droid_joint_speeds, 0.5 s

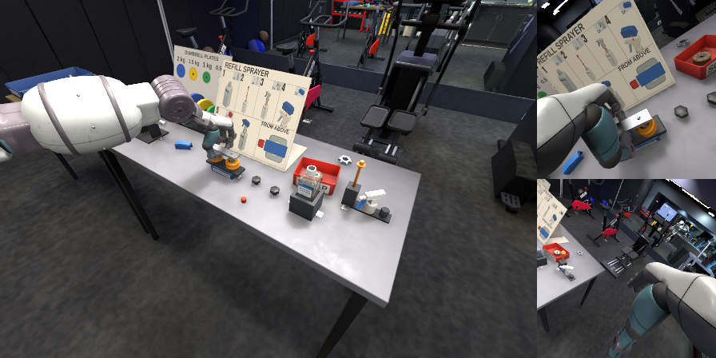R joints 80 105 -16 126 -79 80 -148, 480 -459 1271, 0 1 -100, 100 -1 0, 119, tips 21 -14 152, 30 130 154, 6 130 155. L joints 108 64 -84 103 67 -54 30, 789 327 924, 0 0 -100, -97 26 0, 9, tips 24 -37 133, 27 -76 135, 9 -56 78. Torso joints 413. Base. Head 15 42. Camera 226 21 1371, 72 19 -67, 26 -97 0

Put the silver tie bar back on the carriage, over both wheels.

[-0.01, -0.01, 0.01, 0.00, 0.00, 0.00, 0.00, 0.00, 0.000, 0.000, 0.000, 0.000, 0.000, 0.000, 0.000, 0.000, 0.000, -0.02, -0.01, 0.00, -0.01, -0.02, 0.02, 0.00, 1.00, 0.000, 0.000, 0.000, 0.000, 0.000, 0.000, 0.000, 0.000, 0.000, 0.000, 0.000, 0.000, 0.000, 0.00, 0.00]
